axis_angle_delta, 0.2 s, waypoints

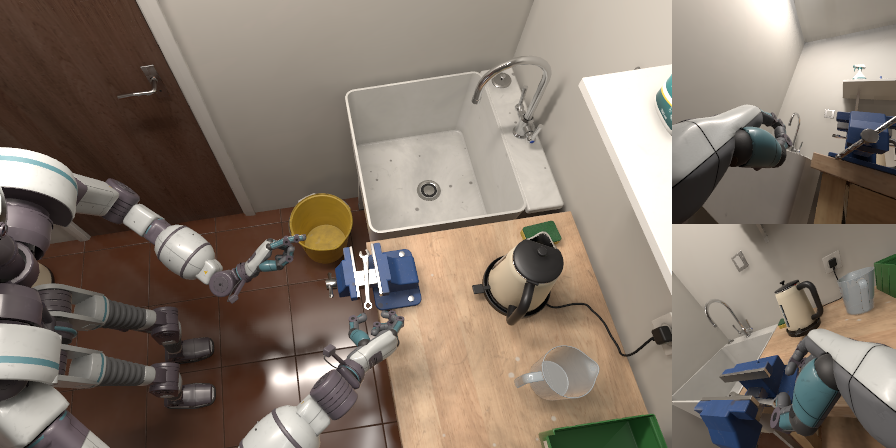R 798 -116 983, 3 84 -54, 100 -4 0, 19, tips 24 30 133, 26 85 135, 9 55 92. L 612 131 826, 97 -19 -18, -26 -68 -69, 0, tips 45 -96 117, 40 -136 150, 8 -50 80. Camera 729 -446 2256, 1 43 -90, 99 -14 -6

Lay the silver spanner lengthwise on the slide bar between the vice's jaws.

right position: -0.1 -3.2 3.1; rotation: 0.31 0.67 0.68 0.2; thumb: 0.0 0.0 0.0; index: 0.0 0.0 0.0; middle: 0.0 0.0 0.0
left position: 0.0 0.0 0.0; thumb: 0.0 0.0 0.0; index: 0.0 0.0 0.0; middle: 0.0 0.0 0.0
